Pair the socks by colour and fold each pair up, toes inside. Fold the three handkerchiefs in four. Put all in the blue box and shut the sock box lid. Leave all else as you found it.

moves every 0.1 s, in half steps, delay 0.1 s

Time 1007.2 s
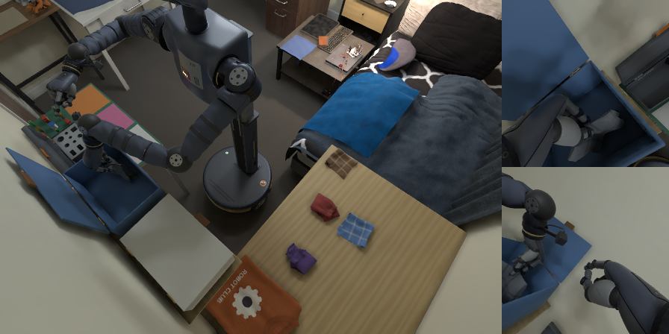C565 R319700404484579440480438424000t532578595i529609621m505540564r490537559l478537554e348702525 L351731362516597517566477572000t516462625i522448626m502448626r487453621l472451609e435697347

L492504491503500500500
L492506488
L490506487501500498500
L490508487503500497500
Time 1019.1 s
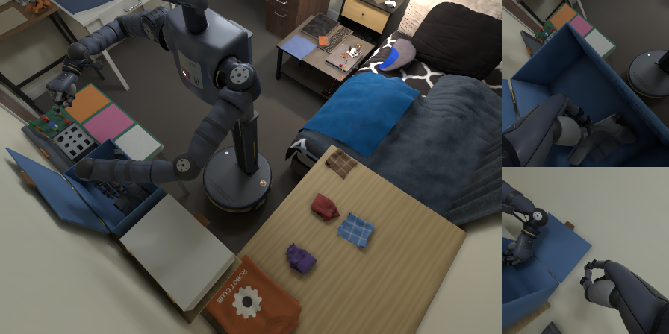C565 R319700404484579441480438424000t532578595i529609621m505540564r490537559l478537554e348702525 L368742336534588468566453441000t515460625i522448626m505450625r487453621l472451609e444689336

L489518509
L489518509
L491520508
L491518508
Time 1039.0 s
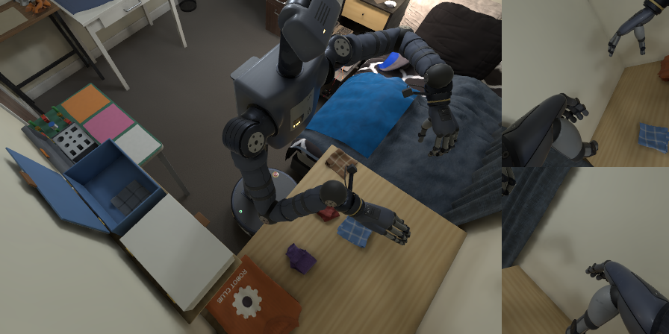C565 R596704292543588480580453464096t515488623i521606624m504606625r487607621l472605602e512740314 L642697358505597475482525595050t515485624i521421625m504421625r487420621l473418610e640682468

hold
hold
hold
hold
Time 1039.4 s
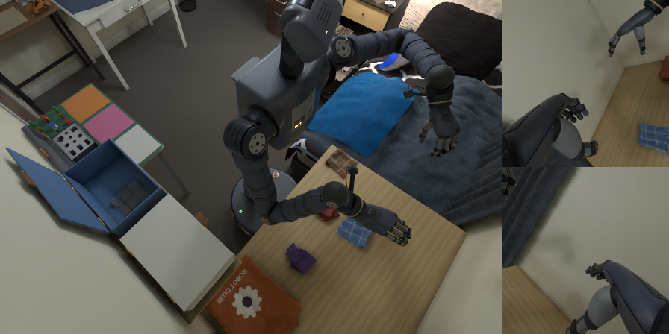C565 R596705291543588481580453464096t515488623i521606624m504606625r487607621l472605602e512740314 L643698357505597476482525595050t515485624i521421625m504421625r487420621l473418610e640682468

hold
R501504498 L501504498
R501512498e500510500 L501512498e500510500
R500522500e501522498 L500522500e500522500
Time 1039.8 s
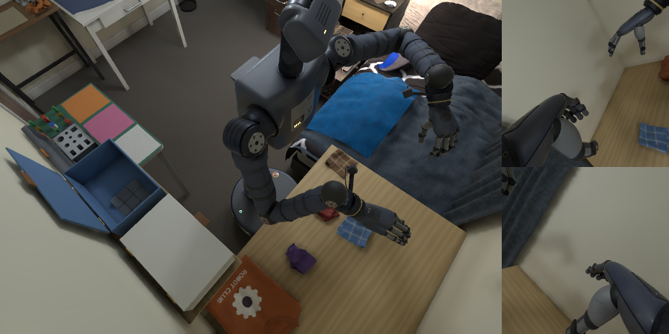C565 R596705291543588481580453464096t515488623i521606624m504606625r487607621l472605602e512741314 L643698357505597476482525595050t515485624i521421625m504421625r487420621l473418610e640683468

R499530502e501532498 L499530502e500534500
R500538500e499538502 L500538500e500540500
R500548500e493544505 L500548500e499542502
R500548500e495544503 L500548500e499542502
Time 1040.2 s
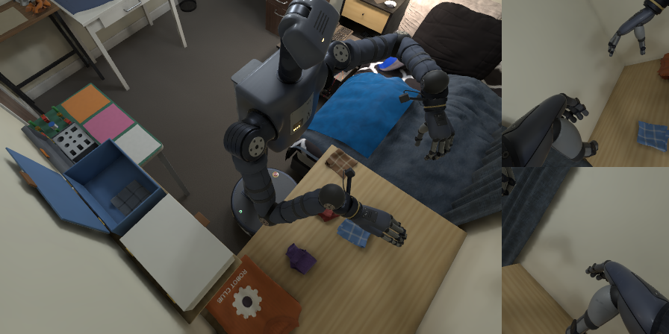C565 R596712292543588480580453464096t515488623i521606624m504606625r487607621l472605602e512747314 L643704357505597476482525595050t515485624i521421625m504421625r487420621l473418610e640689468

R500544500e497542500 L500544500e499540502
R498540499e500542500 L500540500e500540500
R498540499e500542500 L500540500e500542500
R500542500e500542500 L500540500e500542500
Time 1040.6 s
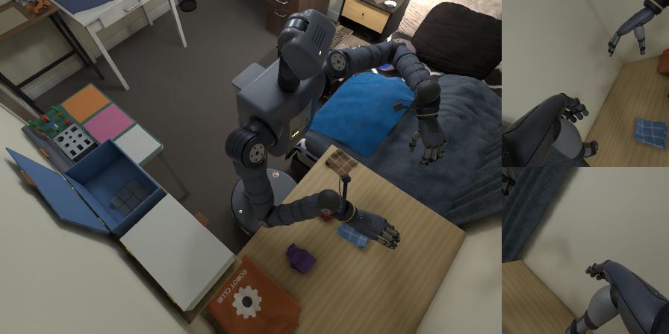C565 R596722291543588480580453464096t515488623i521606624m504606625r487607621l472605602e511756315 L643715357505597476482525595050t515485624i521421625m504421625r487420621l473418610e640698469

R500542500e500542500 L500542500e500542500
R500540500e501540498 L500540500e500540500
R500540500e500540500 L498540499e500540500
R499538502e500540500 L497538500e500540500
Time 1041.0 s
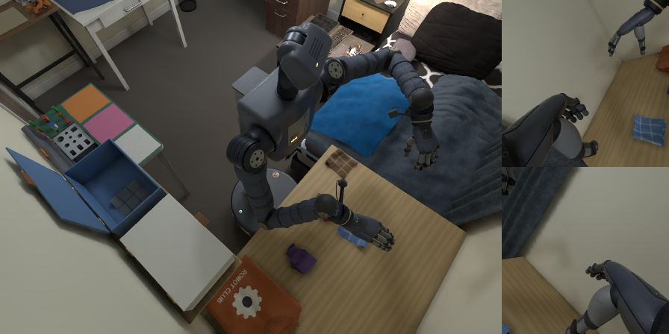C565 R596731291543588481580453464096t515488623i521606624m504606625r487607621l472605602e511765315 L643724357505597476482525595050t515485624i521421625m504421625r487420621l473418610e640707469

R499538502e500540500 L499538502e500540500
R500540500e500540500 L500540500e500540500
R500540500e500540500 L500540500e500540500
R500540500e501540498 L500538500e500540500
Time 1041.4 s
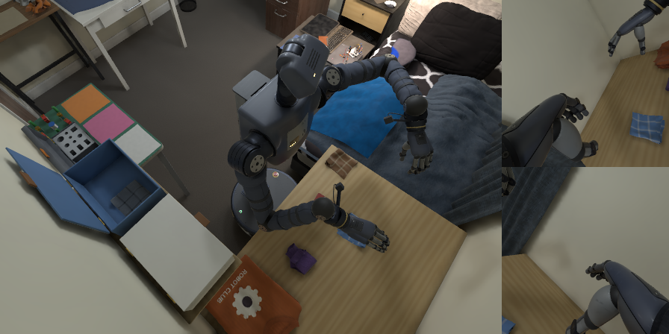C565 R596740292543588480580453464096t515488623i521606624m504606625r487607621l472605602e511774315 L643733357505597476482525595050t515485624i521421625m504421625r487420621l473418610e640716469

R500540500e503540500 L500540500e500540500
R498540499e500542500 L500542500e500542500
R498540499e500540500 L500540500e500542500
R500540500e500540500 L500538500e500540500
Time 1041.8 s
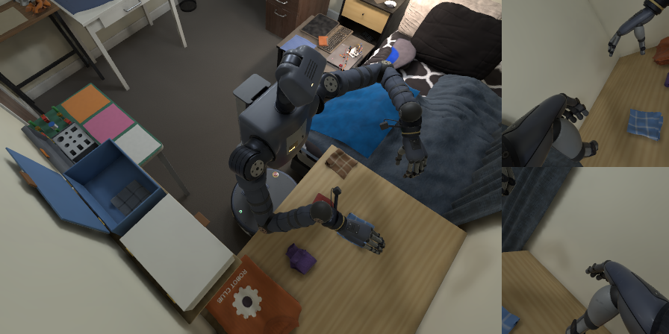C565 R596750291543588480580453464096t515488623i521606624m504606625r487607621l472605602e511786315 L643743357505597476482525595050t515485624i521421625m504421625r487420621l473418610e640728469

R500534500e504538498 L500534500e501538498
R500526500e511534494 L500526500e503536497
R500514500e508520494 L498516499e503524497
hold
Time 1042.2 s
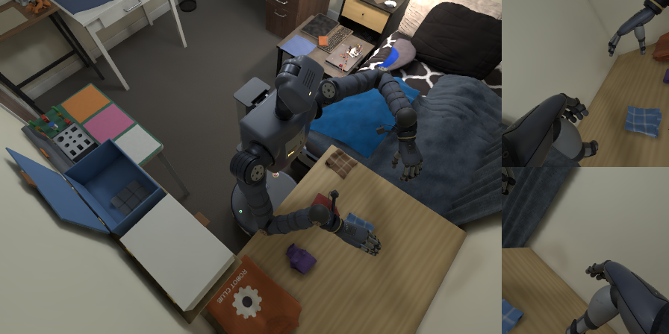C565 R596757291543588480580453464096t515488623i521606624m504606625r487607621l472605602e512792314 L643750357505597476482525595050t515485624i521421625m504421625r487420621l473418610e640735468

hold
hold
hold
R500502500
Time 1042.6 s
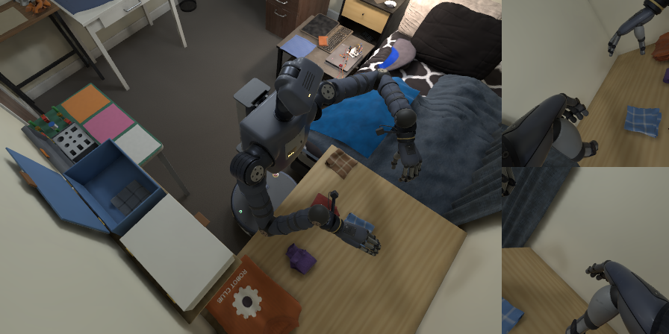C565 R596757291543588480580453464096t515488623i521606624m504606625r487607621l472605602e512792314 L642750357505597475482525595050t515485624i521421625m504421625r487420621l473418610e640735468

hold
hold
hold
hold
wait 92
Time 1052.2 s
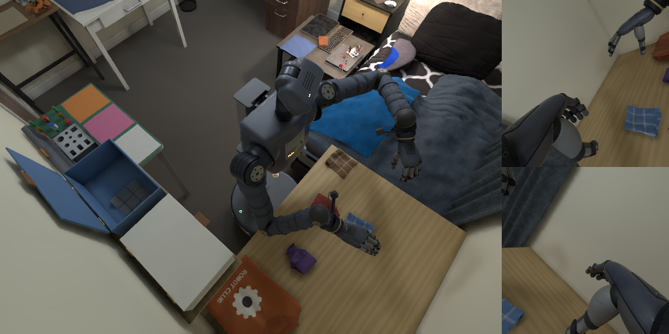C565 R596757291543588481580453464096t515488623i521606624m504606625r487607621l472605602e512792314 L643750357505597476482525595050t515485624i521421625m504421625r487420621l473418610e640735468

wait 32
Rt500499500i500502500
Rt500493497i500509496m500505497r500502499
Rt499486492i500515491m500513492r500507496l499505497
Rt500481487i500520486m500516489r500517489l498512491
Rt500483487m500515489r500519487l499515487
Rt500491492i500510490r500512491l499514486
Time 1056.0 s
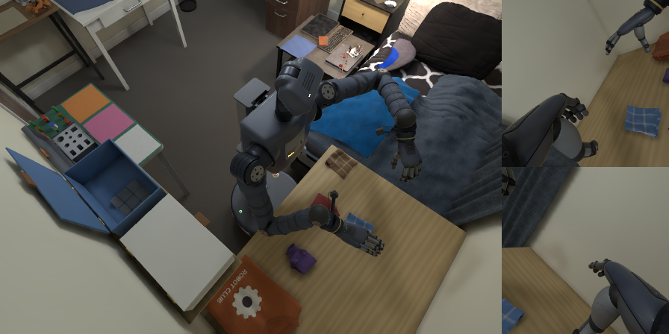C565 R596757291543588481580453464096t515469612i521625612m504623614r487623611l471616594e512792314 L643750357505597476482525595050t515485624i521421625m504421625r487420621l473418610e640735468

Rm500507494r500506495
Rt500498498i500502497r500504496
Rt500501500i500498501m500501500r500501499l500501499
R499502504500496500500t500505504i500494505m500496504r500495504l501496504
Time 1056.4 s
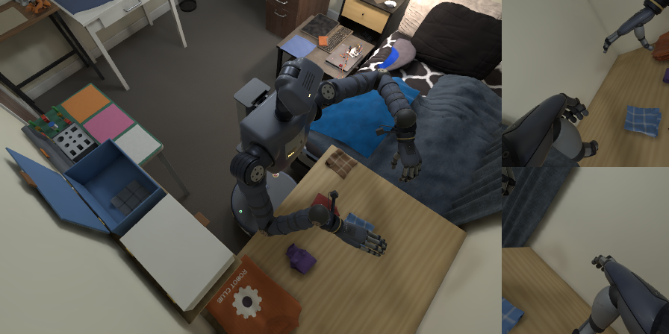C565 R596757291543588481580453464096t515464607i521629608m504630609r487630606l470622587e512792314 L643750357505597476482525595050t515485624i521421625m504421625r487420621l473418610e640735468

R495506512500492503500t500504504i500495504m500495504r500495504e486498485
R493510515500488506500t500503503i500495504m500494504r500495504e474492472
R492512519500486506500t500503503i500496503m500496503e472492474
R490516523500484506500r500498502
